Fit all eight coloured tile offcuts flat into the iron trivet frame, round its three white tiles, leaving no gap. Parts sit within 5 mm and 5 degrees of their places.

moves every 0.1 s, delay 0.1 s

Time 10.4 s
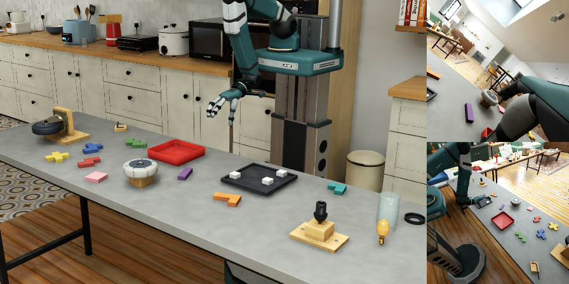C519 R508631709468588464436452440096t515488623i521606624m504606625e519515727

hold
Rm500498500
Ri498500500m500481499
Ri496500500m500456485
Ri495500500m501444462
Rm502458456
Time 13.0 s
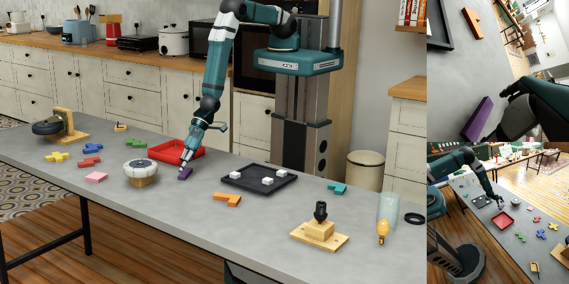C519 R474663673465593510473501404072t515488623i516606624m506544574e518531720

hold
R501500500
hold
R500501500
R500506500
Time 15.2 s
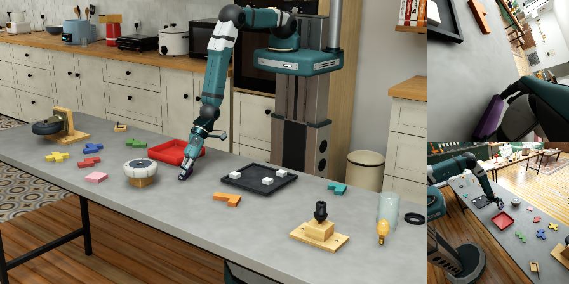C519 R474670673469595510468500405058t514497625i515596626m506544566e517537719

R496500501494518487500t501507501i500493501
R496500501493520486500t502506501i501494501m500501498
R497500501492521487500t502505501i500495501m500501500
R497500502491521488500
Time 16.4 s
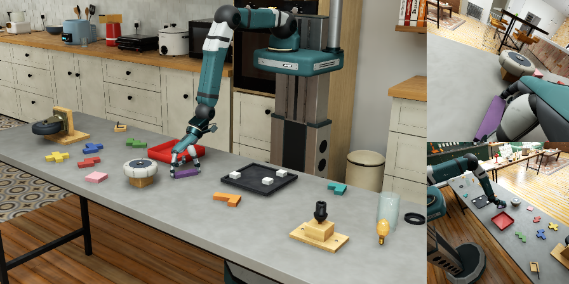C519 R474670673512594467406500467059t515496625i515597626m506544567e513538723

R500501503485515496500t501503500
R500501503488511497500
R500501502493506499500
hold
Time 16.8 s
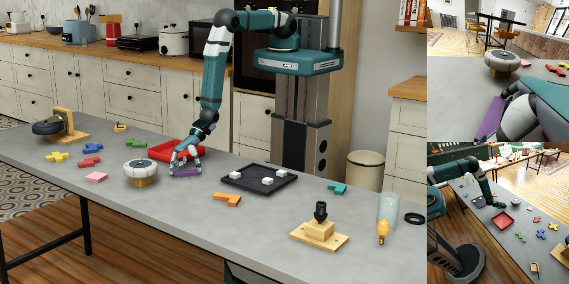C519 R474670674508586450401500483059t516496624i515597626m506544568e513541723

hold
hold
Rt500509502i500492501
R501498500t500516502i501485501m500500499
R504489499t500521502i501481501m500501498
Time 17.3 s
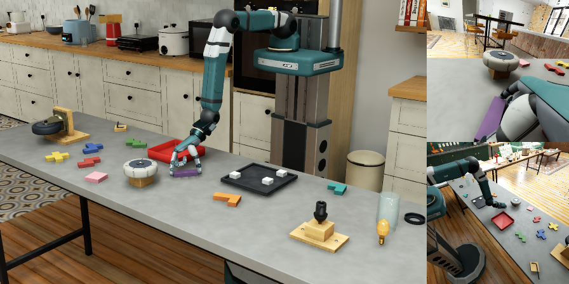C519 R474670674508586449401500483059t516496625i515596626m506544568e513541723

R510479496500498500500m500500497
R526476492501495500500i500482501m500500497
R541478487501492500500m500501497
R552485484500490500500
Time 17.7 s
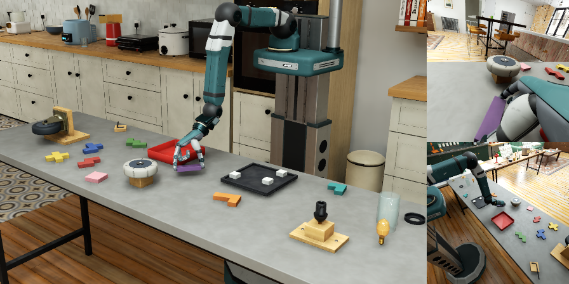C519 R481662672511586450402500478058t515497625i515595626m506544564e518531720

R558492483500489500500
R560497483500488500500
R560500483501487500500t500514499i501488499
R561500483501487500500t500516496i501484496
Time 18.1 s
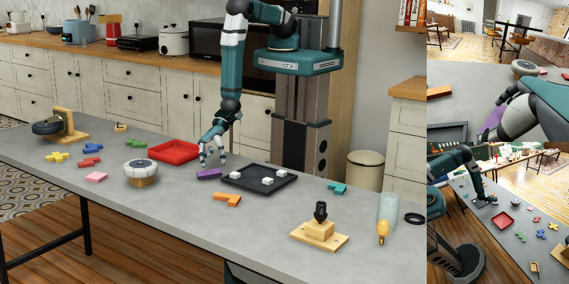C519 R506659665519586453407500462032t516515626i515578627m506545563e529528712

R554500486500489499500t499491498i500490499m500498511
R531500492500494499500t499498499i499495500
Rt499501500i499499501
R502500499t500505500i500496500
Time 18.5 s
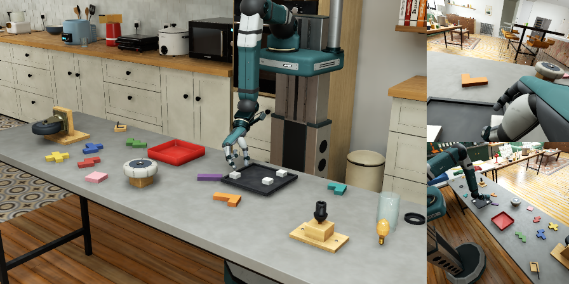C519 R523659661525587457413500451024t515516624i515568625m506543572e537527708

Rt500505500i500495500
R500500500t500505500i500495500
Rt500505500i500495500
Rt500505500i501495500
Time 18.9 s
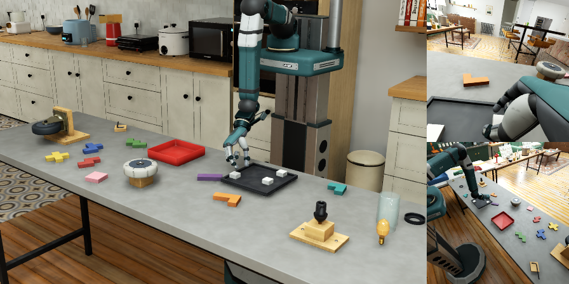C519 R523659661525587457413500451015t515523624i515563625m506543574e537527708

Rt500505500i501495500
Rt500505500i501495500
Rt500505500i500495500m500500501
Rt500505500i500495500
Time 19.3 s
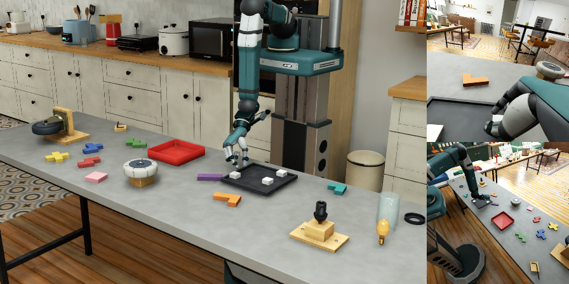C519 R523659661525587457413500451006t515529624i516557626m506543574e537527708

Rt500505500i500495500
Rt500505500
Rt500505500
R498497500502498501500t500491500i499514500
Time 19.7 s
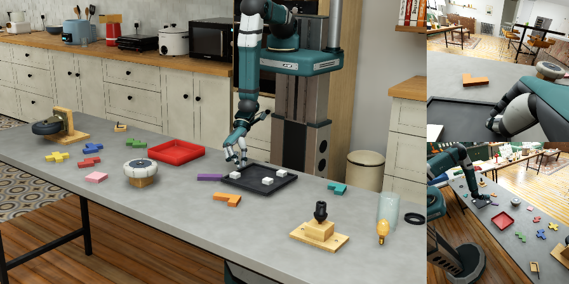C519 R523659661525587457413500451000t515535624i516552626m506543575e537527708

R494492500505495504500t499483500i498526501
R489490500510491507500t500483500i499524500
R485493499514486510500t500490500i500513499
R483497499516482512500i500503499
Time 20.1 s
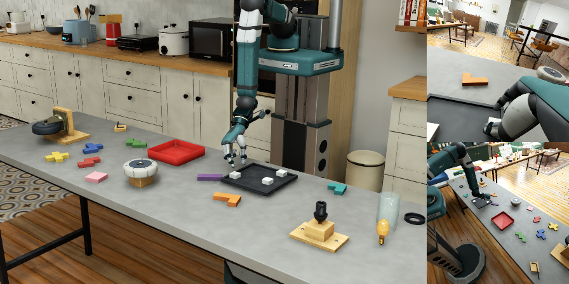C519 R519656661522592468418500442024t515520625i515575626m506543575e536522711

R482498499516479514500
R482499499515476516500
R483499499513475516500
R484499500511476517500
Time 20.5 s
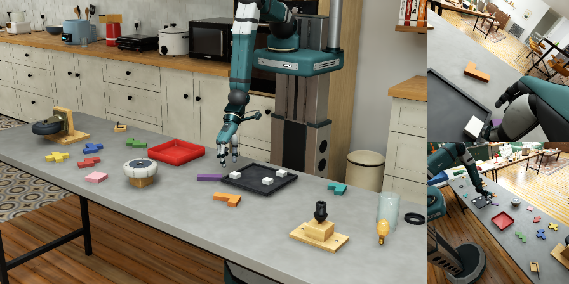C519 R511656662506600495442500419026t515518625i515575626m506543575e534520712

R484500502509476518500
R484501503507476519500
R485503503506477520500
R486506503504479519500
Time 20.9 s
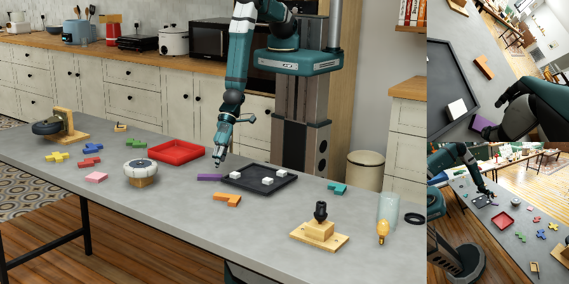C519 R503656663479598505474500403026t515518625i515575626m506543575e533521713

R487510503503483518500
R489514503501487514500
R493517502500492510500
R496514501500496505500
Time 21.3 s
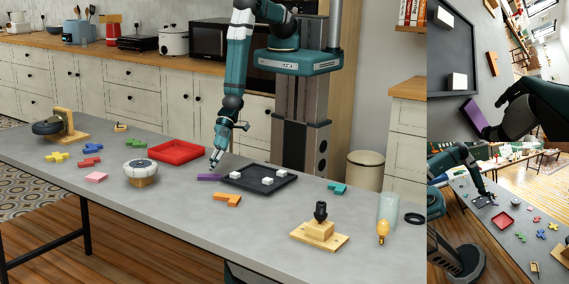C519 R498661664456590501497500400026t515518625i515575626m506543575e530528712

R498507501
hold
hold
hold
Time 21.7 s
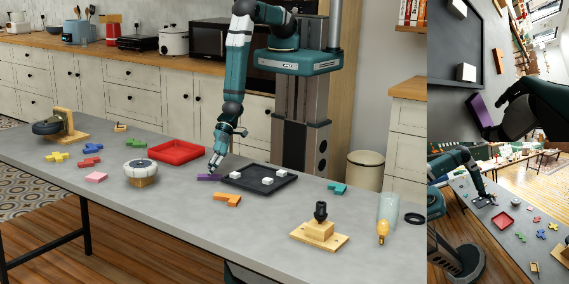C519 R497664664453588500499500400026t515518625i515575626m506543575e530530711

R500504499500499500500
R501509499
R501512500
R500512500t500508500i500493500
